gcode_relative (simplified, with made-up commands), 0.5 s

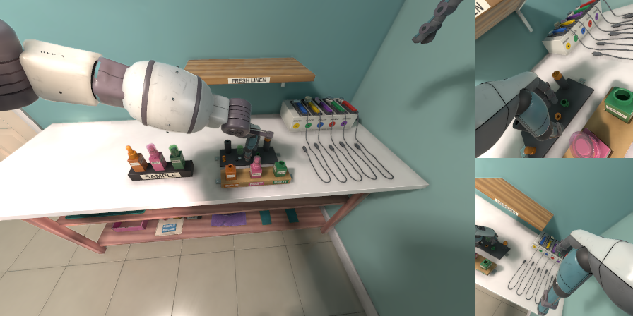R 556 -464 463, 0 0 -100, 100 0 0, 119, tips 21 -14 152, 30 130 154, 6 130 155. L 710 -110 61, -1 0 -100, -91 40 1, 50, tips 21 -23 153, 33 -93 154, 9 -93 155. Base. Head -5 45. Camera 227 -8 518, 70 -7 -71, -10 -100 0

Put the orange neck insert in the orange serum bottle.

T2 G91 G1 X3.2 Y2.4 Z-13.0 A-0.3 B-0.2 C9.3 S49.5
